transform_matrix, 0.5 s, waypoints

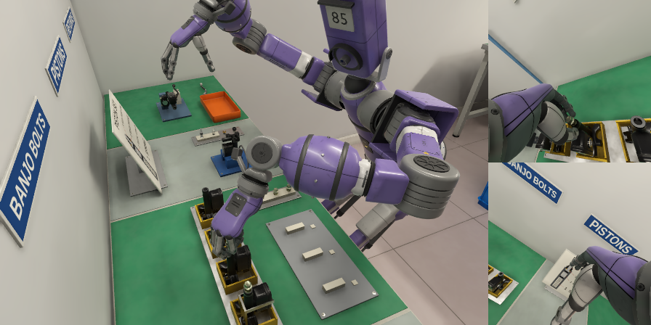R 586 -121 1182, 0 0 -100, 100 0 0, 96, tips 15 -12 123, 21 106 124, 4 106 125, -13 107 122. L 624 284 934, 0 0 -100, -89 -46 0, 20, tips 15 -29 124, 24 -65 125, 6 -65 125, -10 -40 66. Base. Camera 733 726 1491, -26 -76 -59, -94 35 -4
right matrix: 0.000 1.000 0.000 0.586 1.000 0.000 0.000 -0.121 0.000 0.000 -1.000 1.182; gripper: 0.096; thumb: 0.015 -0.012 0.123; index: 0.021 0.106 0.124; middle: 0.004 0.106 0.125; ring: -0.013 0.107 0.122
left matrix: 0.460 -0.888 -0.002 0.624 -0.888 -0.460 -0.005 0.284 0.003 0.004 -1.000 0.934; gripper: 0.020; thumb: 0.015 -0.029 0.124; index: 0.024 -0.065 0.125; middle: 0.006 -0.065 0.125; ring: -0.010 -0.040 0.066
base: 0.000 0.000 0.000

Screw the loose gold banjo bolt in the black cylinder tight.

right matrix: 0.000 1.000 0.001 0.586 1.000 0.000 0.000 -0.121 0.000 0.001 -1.000 1.182
left matrix: 0.995 0.100 -0.006 0.625 0.100 -0.995 -0.001 0.282 -0.006 0.000 -1.000 0.934; gripper: 0.021; middle: 0.006 -0.064 0.125; ring: -0.010 -0.041 0.065
